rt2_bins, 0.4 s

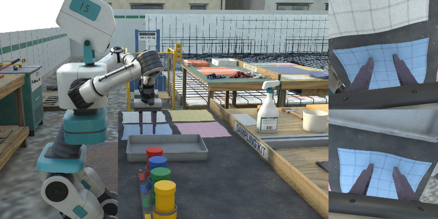R 333 -7 34, 1 20 -98, -100 6 0, 50. L 347 189 34, -1 -21 -98, 100 -6 0, 50. Base. Camera 180 -1650 558, 14 96 -24, 99 -14 0

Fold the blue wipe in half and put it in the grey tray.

0 128 128 124 128 128 128 156 128 128 124 127 130 126 156 128 128 128
